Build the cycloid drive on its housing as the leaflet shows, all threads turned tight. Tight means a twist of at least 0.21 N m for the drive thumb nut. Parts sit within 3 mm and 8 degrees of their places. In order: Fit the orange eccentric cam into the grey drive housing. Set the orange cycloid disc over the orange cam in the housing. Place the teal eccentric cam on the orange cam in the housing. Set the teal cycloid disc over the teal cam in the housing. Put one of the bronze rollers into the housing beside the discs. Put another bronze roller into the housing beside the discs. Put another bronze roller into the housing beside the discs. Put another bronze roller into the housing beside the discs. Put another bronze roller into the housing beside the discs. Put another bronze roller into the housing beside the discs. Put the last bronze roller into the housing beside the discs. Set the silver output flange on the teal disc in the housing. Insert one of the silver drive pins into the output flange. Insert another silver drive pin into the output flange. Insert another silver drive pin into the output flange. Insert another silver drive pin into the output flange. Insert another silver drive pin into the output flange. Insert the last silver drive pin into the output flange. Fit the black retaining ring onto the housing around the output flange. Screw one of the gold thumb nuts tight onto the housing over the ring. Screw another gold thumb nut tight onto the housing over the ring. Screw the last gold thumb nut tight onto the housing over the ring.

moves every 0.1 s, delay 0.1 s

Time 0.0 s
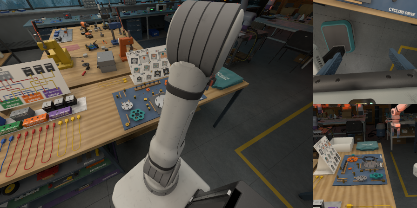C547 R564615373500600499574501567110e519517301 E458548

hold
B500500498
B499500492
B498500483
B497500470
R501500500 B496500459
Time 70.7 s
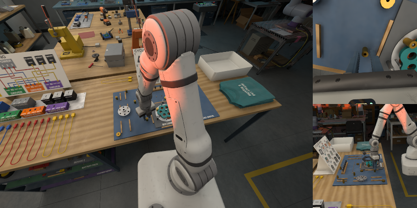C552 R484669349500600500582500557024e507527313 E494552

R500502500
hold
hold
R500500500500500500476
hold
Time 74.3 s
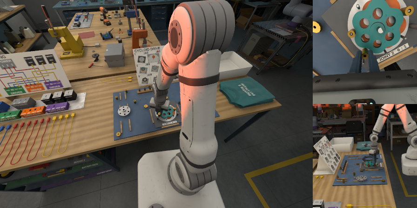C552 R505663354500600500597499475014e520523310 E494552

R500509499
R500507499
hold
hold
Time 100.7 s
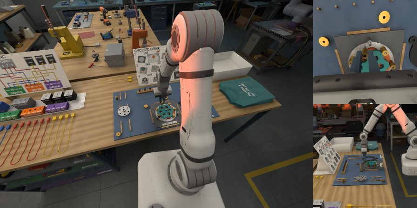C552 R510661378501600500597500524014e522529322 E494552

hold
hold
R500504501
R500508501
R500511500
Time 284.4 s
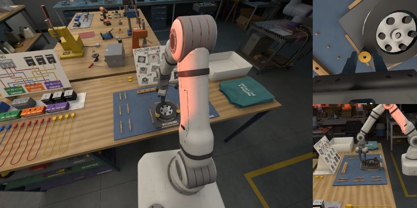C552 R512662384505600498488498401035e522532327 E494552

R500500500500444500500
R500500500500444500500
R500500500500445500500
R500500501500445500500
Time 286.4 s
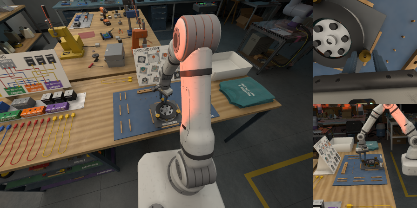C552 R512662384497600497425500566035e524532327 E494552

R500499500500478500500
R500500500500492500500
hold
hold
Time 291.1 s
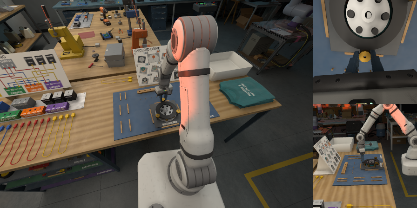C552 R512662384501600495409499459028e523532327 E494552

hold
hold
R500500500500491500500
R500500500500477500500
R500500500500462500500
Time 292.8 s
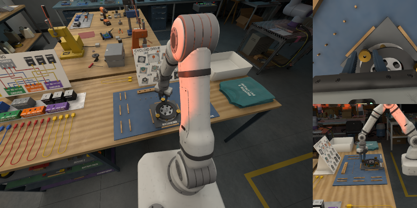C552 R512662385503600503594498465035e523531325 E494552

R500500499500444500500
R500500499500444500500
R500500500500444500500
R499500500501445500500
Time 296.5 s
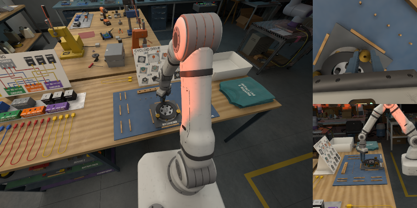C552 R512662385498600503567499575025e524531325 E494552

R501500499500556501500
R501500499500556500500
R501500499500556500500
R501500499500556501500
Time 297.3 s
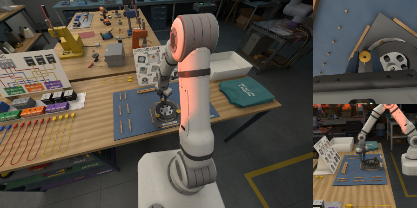C552 R512662384505600502569498428025e522531325 E494552

R500500498500556501500
R499500499500556501500
R499500499500555501500
R499500499500555501500
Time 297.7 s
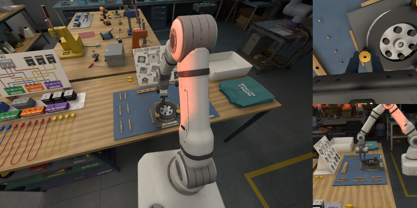C552 R513662384505600498494498400025e522532327 E494552

R499500499500556501500
R499500499500552501500
R499500500500545500500
R499500500500531500500
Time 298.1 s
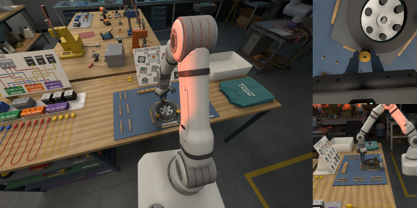C552 R512662384502600495425499434025e523532327 E494552

R499500500500515500500
hold
hold
R500499500500500500510
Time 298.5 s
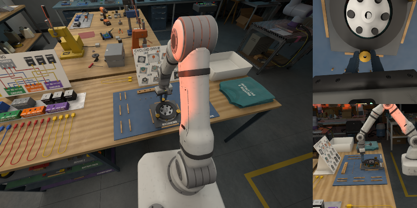C552 R512662384501600495409499459025e523532327 E494552

hold
hold
R500500500
R500500500500497500500
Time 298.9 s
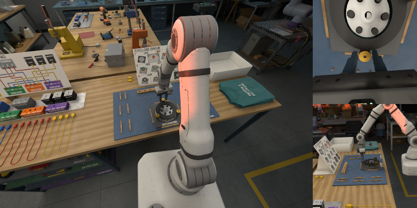C552 R512662384501600495409499459035e523532327 E494552

R500500500500484500500
R500500500500468500500
R500500500500456500500
R501500500500448500500
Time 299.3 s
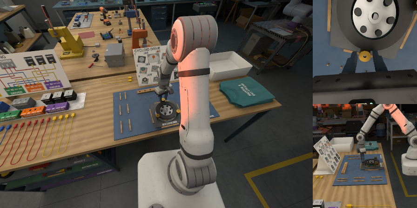C552 R512662384502600495421499439035e523532327 E494552

R501499500500445500500
R500499501500444500500
R500500501500444500500
R500500501500444500500
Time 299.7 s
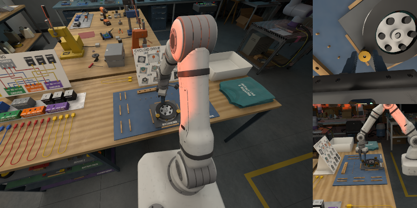C552 R512662384505600498488498401035e522532327 E494552

R500500500500444500500
R500500500500444500500
R500500500500444500500
R500500501500444500500
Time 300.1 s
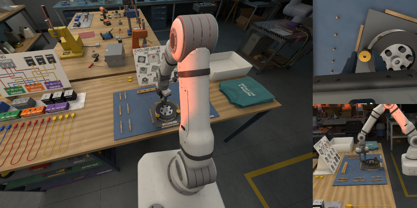C552 R512662384504600501565498424035e522531326 E494552

R499500501500444500500
R499500500500444500500
R500499499500444500500
R500499499500444500500
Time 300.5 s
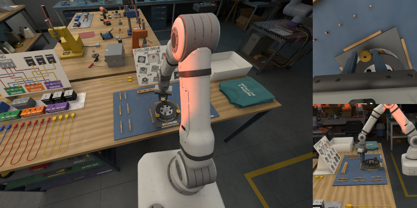C552 R512662385501600504600499497035e523531325 E494552

R500500500500444500500
R499500500501444500500
R499500500501443500500
R499500499500443499500
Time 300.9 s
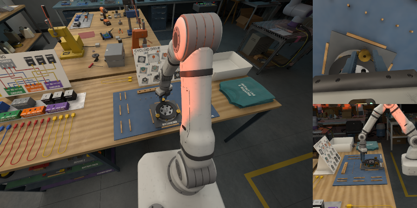C552 R512662385498600503570499571035e524531325 E494552

R500500499500444499500
R500500499500445500500
R500499499500451500500
R500500500500461500500
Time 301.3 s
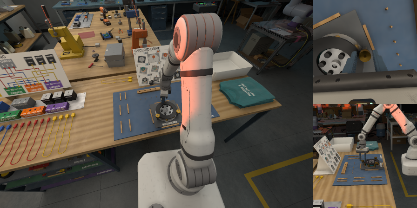C552 R512662384496600500495499600035e524531326 E494552

R500500500500477500500
hold
hold
R500500500500500500500
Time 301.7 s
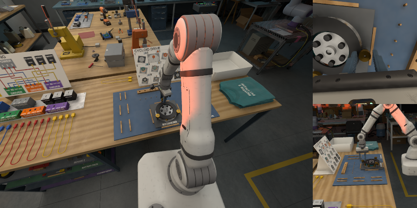C552 R512662384496600499458500591035e524531326 E494552

R500500500
hold
R500500500500500500465
R500500500
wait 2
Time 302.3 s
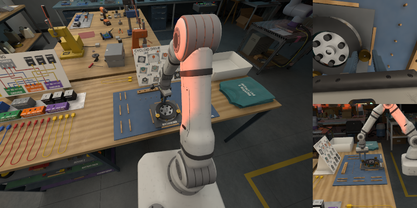C552 R512662384496600499458500591028e524531326 E494552

hold
hold
R500499500500503500500
R500499500500516500500
R500499500500531500500
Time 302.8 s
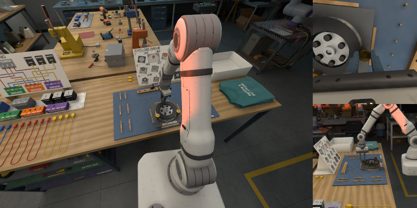C552 R512662384496600499460500592025e524531326 E494552

R500499500500544500500
R500499500500552500500
R500499500500555500500
R500499500500555500500
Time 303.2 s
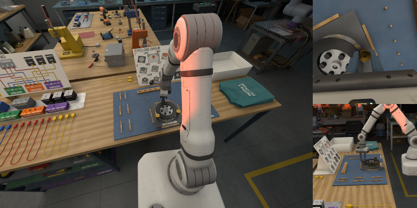C552 R512662384496600501518499598025e524531326 E494552

R501499500500556500500
R501499500500556500500
R501499500500556500500
R501499500500556500500
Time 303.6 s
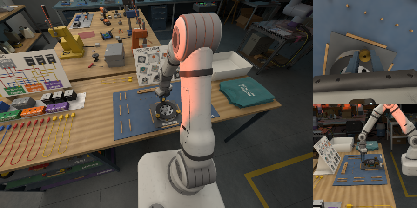C552 R512662385499600504584499554025e524531325 E494552

R501499500500556500500
R501499500500556501500
R501499499500556501500
R501499499500556500500
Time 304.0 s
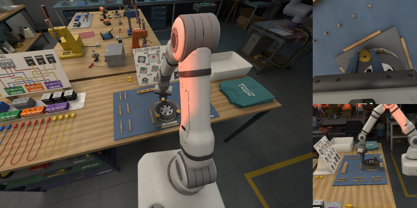C552 R512662385503600503597498475025e523531325 E494552

R500499499500557500500
R500499499500557500500
R500499499500556500500
R500499499500554500500
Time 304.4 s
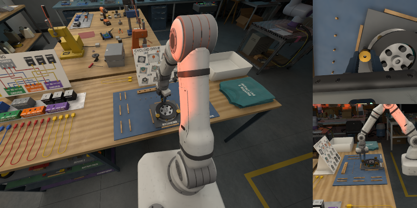C552 R512663384505600500546498411025e522532326 E494552

R500499499500549500500
R500499499500541500500
R500499499500526500500
hold
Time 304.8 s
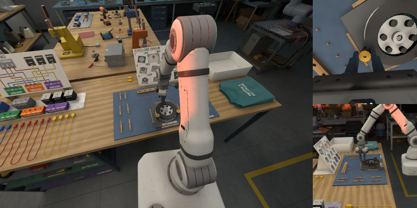C552 R512662384504600497479498402027e522532327 E494552

hold
hold
R500499500500501500511
hold
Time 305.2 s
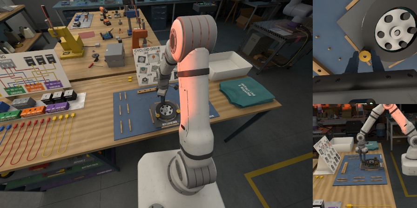C552 R512662384504600497471498404027e522532327 E494552

hold
hold
R500497500
R500492499
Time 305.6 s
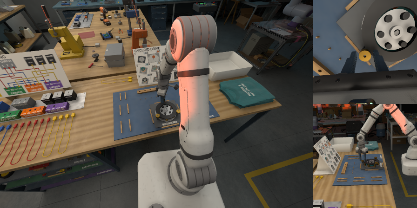C552 R512662384504600497470498405038e522532327 E494552

R500485499
R501479499
R501475500
R500473500
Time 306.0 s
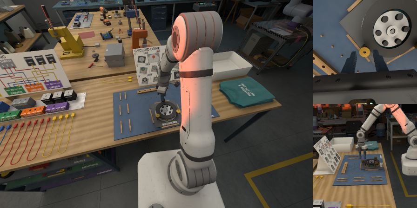C552 R513655384504600497470498405038e523530323 E494552

R500474500
R500474500
R500477500
R500482500
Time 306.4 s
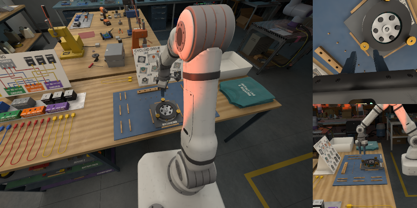C552 R513644384504600497470498405038e524525317 E494552

R500489499
hold
R500499500
hold
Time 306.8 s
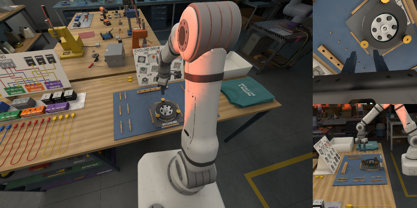C552 R513640384504600497470498405038e525524314 E494552

hold
hold
hold
hold
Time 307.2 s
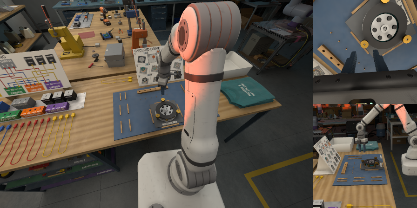C552 R512640384504600497470498405038e525524314 E494552

hold
hold
hold
hold
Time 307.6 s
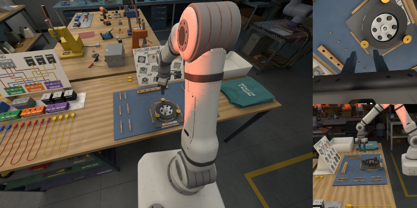C552 R512640384504600497470498405038e525524314 E494552

done
